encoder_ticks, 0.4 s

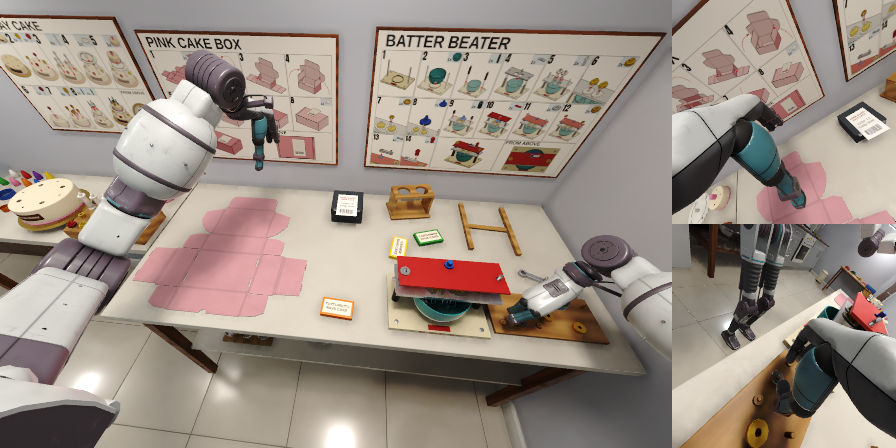R joints 21 60 -25 88 97 -89 -104, 468 -471 42, 1 0 -100, -37 93 -1, 20, tips 24 30 134, 25 86 135, 8 54 92. L joints 53 39 -26 103 39 -92 28, 743 286 348, 0 0 -100, -100 0 0, 119, tips 21 13 152, 30 -130 154, 6 -130 154. Torso joints 569. Base. Camera 105 10 749, 68 8 -73, 12 -99 0
2285,2735,1763,3054,3154,1032,868,20,24,30,134,25,86,135,8,54,92,2648,2488,1748,3215,2487,998,2371,119,21,13,152,30,-130,154,6,-130,154,569,0,0,2048

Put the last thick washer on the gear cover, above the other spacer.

2286,2725,1757,3039,3146,1033,860,20,24,30,133,25,86,135,8,54,92,2648,2488,1748,3215,2487,998,2371,119,21,13,152,30,-130,154,6,-130,154,569,0,0,2048
